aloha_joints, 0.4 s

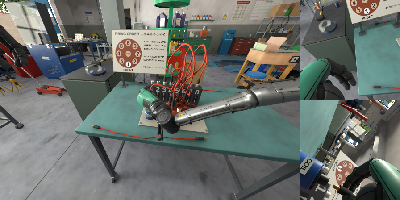R joints 125 26 -126 116 -6 -62 41, 617 -2 971, 96 -25 -11, 26 96 6, 9, tips 14 35 124, 23 59 125, 7 59 125, -10 43 55, -22 42 51. L joints 109 75 -47 101 94 -104 44, 459 349 1162, -6 -30 -95, -98 -18 12, 24, tips 15 -27 124, 23 -66 125, 7 -66 125, -10 -40 66, -22 -39 60. Torso joints 170. Base. Head 0 22. Camera 192 0 1229, 82 0 -57, 0 -100 0
[1.901, 1.312, -0.825, 1.764, 1.636, -1.822, 0.765, 0.25, 0.015, -0.027, 0.124, 0.023, -0.066, 0.125, 0.007, -0.066, 0.125, -0.010, -0.040, 0.066, -0.022, -0.039, 0.060, 2.188, 0.461, -2.206, 2.032, -0.108, -1.081, 0.712, 0.10, 0.014, 0.035, 0.124, 0.023, 0.059, 0.125, 0.007, 0.059, 0.125, -0.010, 0.043, 0.055, -0.022, 0.042, 0.051, 0.170, 0.000, 0.000, 0.000, 0.000, 0.385]

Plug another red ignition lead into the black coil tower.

[1.901, 1.312, -0.826, 1.764, 1.636, -1.821, 0.765, 0.24, 0.015, -0.027, 0.124, 0.023, -0.066, 0.125, 0.007, -0.066, 0.125, -0.010, -0.040, 0.066, -0.021, -0.039, 0.059, 2.189, 0.461, -2.206, 2.031, -0.106, -1.079, 0.711, 0.00, 0.014, 0.057, 0.115, 0.021, 0.046, 0.120, 0.006, 0.049, 0.120, -0.010, 0.044, 0.055, -0.021, 0.041, 0.051, 0.170, 0.000, 0.000, 0.000, 0.002, 0.387]
